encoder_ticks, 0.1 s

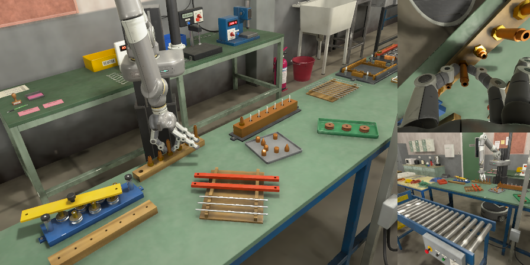R joints 1 42 12 134 -51 6 -25, 413 82 66, 1 7 -100, 16 98 7, 14, tips 0 -21 176, 30 119 162, 0 16 178, -30 125 157. Torso joints 932. Base. Camera 1590 191 801, -87 2 -50, 7 99 -9
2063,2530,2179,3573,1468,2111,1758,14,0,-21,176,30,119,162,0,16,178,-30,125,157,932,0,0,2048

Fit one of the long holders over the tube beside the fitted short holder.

2062,2529,2178,3573,1468,2110,1759,0,0,-13,174,30,121,160,0,8,175,-30,121,160,932,0,0,2048
